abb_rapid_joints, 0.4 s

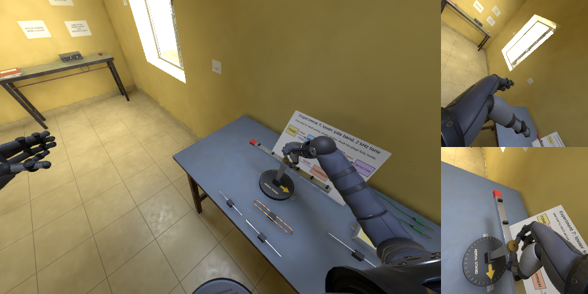R joints 7 43 0 106 34 -74 19, 518 -403 193, 0 1 -100, 99 -14 0, 9, tips 16 30 106, 18 64 107, 6 44 64, -10 41 58, -21 41 53. L joints 1 30 40 130 81 -69 65, 456 316 492, 42 -90 -11, -90 -43 4, 96, tips 15 12 123, 21 -106 124, 4 -106 125, -13 -107 122, -28 -104 102. Torso joints 881. Base. Head -12 45. Camera 129 -18 754, 69 -14 -71, -21 -98 0
T_ROB_R: MoveAbsJ [6.9,43.1,-0.2,106.2,33.9,-73.5,19.4], vmax, fine, tool0;
T_ROB_R: g_MoveTo 9.1;
T_ROB_R: Set_thumb [16.3,29.5,105.7];
T_ROB_R: Set_index [18.0,63.8,107.2];
T_ROB_R: Set_middle [6.5,43.5,64.4];
T_ROB_R: Set_ring [-9.6,40.6,57.7];
T_ROB_R: Set_little [-21.4,40.6,52.5];
T_ROB_L: MoveAbsJ [1.0,29.5,39.9,129.8,80.6,-68.8,64.8], vmax, fine, tool0;
T_ROB_L: g_MoveTo 96.0;
T_ROB_L: Set_thumb [15.0,12.0,123.1];
T_ROB_L: Set_index [21.1,-105.6,124.2];
T_ROB_L: Set_middle [4.0,-106.2,125.3];
T_ROB_L: Set_ring [-12.6,-106.9,121.5];
T_ROB_L: Set_little [-28.2,-104.4,102.2];
Set_torso [880.8];
Set_base [0.0,0.0,0.0];
Set_head [-11.9,45.4];

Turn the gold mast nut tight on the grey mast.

T_ROB_R: MoveAbsJ [16.2,27.6,-5.7,105.1,-3.6,-100.4,59.5], vmax, fine, tool0;
T_ROB_R: g_MoveTo 0.0;
T_ROB_R: Set_thumb [18.1,33.6,104.4];
T_ROB_R: Set_index [19.0,57.6,105.1];
T_ROB_R: Set_middle [6.5,44.5,63.3];
T_ROB_R: Set_ring [-9.6,41.5,56.9];
T_ROB_R: Set_little [-21.3,41.1,51.4];
T_ROB_L: MoveAbsJ [1.2,29.6,39.6,129.5,80.4,-68.7,64.7], vmax, fine, tool0;
Set_base [-0.1,0.0,0.0];
